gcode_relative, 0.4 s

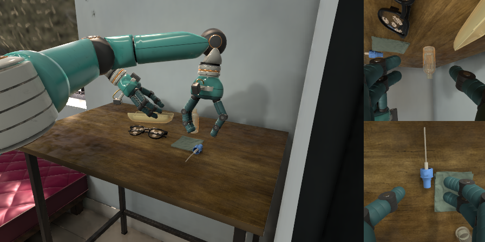R 547 -335 70, -15 1 -99, 0 100 1, 51, tips 0 -35 145, 12 33 147, -12 33 147. L 613 -147 86, 31 -72 -62, 93 36 5, 64, tips 0 43 146, 12 -39 147, -12 -39 147. Camera -61 -568 323, 85 41 -34, 45 -89 3

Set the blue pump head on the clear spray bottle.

T1 G91 G1 X0.0 Y0.0 Z0.0 A0.0 B0.0 C0.0 S51.6
T2 G91 G1 X3.3 Y-3.8 Z-0.7 A-1.2 B0.8 C1.2 S50.9
T2 M100 (thumb) 0.0 -8.1 0.0
T2 M100 (index) 0.0 -0.3 -0.1
T2 M100 (middle) 0.0 -0.3 -0.1
